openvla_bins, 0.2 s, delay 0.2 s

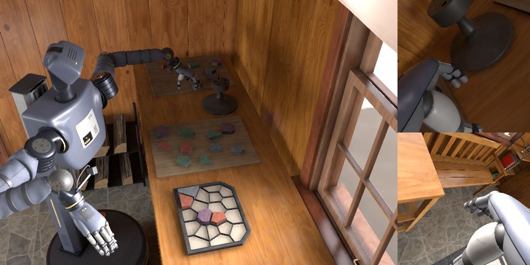R -304 322 1259, 0 76 64, 81 38 -45, 96, tips 15 -12 123, 21 106 124, 4 106 125, -13 107 122, -28 104 102. L -60 -248 2235, 0 77 64, -100 1 -1, 70, tips 15 -4 125, 24 -89 125, 6 -89 126, -10 -40 66, -21 -39 60. Base. Camera 2143, 0 -76 -64

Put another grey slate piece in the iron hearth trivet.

128 128 128 128 128 128 255 128 128 128 128 128 128 128 128 128 128 128 128 128 128 128 142 111 152 128 121 123 187 128 128 128 128 128 128 128 128 128 128 128 128 128 128 128 128 128 128
